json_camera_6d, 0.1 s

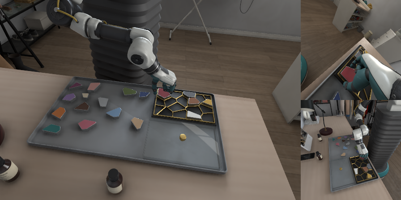R 57 -36 774, -6 71 70, 99 -4 13, 34, tips 15 13 125, 14 80 126, 7 44 74, -10 40 66, -21 39 59. Base. Camera 544, 5 -71 -70
{"arm": {"position": [0.057, -0.036, 0.774], "rotation": [-0.123, -0.698, 0.705, 0.991, -0.045, 0.128], "gripper": 0.034, "thumb": [0.015, 0.013, 0.125], "index": [0.014, 0.080, 0.126], "middle": [0.007, 0.044, 0.074], "ring": [-0.010, 0.040, 0.066], "little": [-0.021, 0.039, 0.059]}, "base": [0.000, 0.000, 0.000]}

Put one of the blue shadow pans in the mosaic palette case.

{"arm": {"position": [0.057, -0.038, 0.773], "rotation": [-0.123, -0.698, 0.705, 0.991, -0.045, 0.128], "gripper": 0.034, "thumb": [0.015, 0.013, 0.125], "index": [0.014, 0.080, 0.126], "middle": [0.007, 0.044, 0.074], "ring": [-0.010, 0.040, 0.066], "little": [-0.021, 0.039, 0.059]}, "base": [0.000, 0.000, 0.000]}
